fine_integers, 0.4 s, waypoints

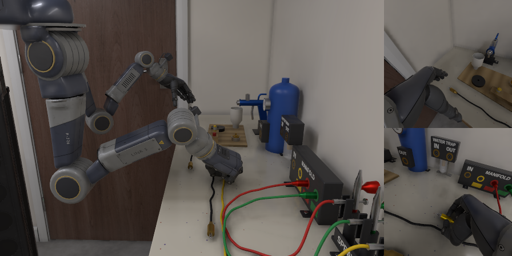R 470 -291 802, 18 40 -90, 90 -44 -1, 2, tips 19 34 108, 18 56 110, 6 46 61, -10 44 54, -22 43 50. L 550 200 918, 22 -42 -88, -88 -47 0, 96, tips 15 12 123, 21 -106 124, 4 -106 125, -13 -107 122, -28 -104 102. Base. Camera 79 -946 1179, 39 87 -29, 91 -41 0
46966,-29060,80166,-24122,-15035,-5489,246,1926,3350,10763,1825,5595,11036,632,4597,6051,-993,4361,5432,-2215,4271,4953,55026,19980,91783,24183,-14540,6092,9600,1503,1197,12309,2112,-10564,12424,399,-10618,12530,-1256,-10690,12154,-2815,-10436,10223,0,0,0

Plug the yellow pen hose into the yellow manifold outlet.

47139,-29112,80009,-24138,-15005,-5502,0,1971,4791,9687,2321,3185,9384,632,4498,6245,-993,4361,5532,-2132,4175,5044,55002,19976,91787,24180,-14543,6105,9600,1502,1195,12310,2112,-10562,12425,399,-10616,12531,-1257,-10692,12153,-2816,-10435,10223,36,-16,10
